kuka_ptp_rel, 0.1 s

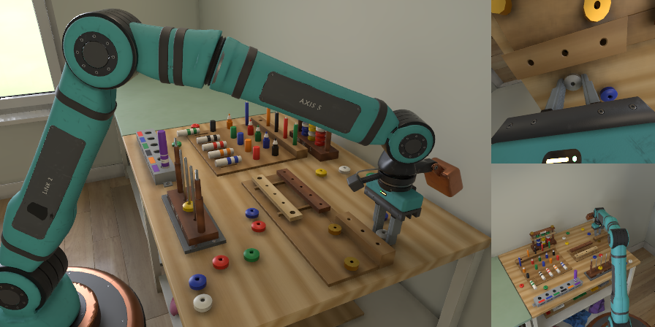R joints 36 25 87 0 68 -23, 723 -482 773, 0 0 -100, 22 98 0, 31. Base. Camera 134 -838 1258, 49 74 -45, 83 -56 -1

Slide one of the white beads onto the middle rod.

PTP_REL {A1 0.02, A2 -0.15, A3 -0.12, A4 0.00, A5 0.26, A6 -0.02}
GRIP(0.0)
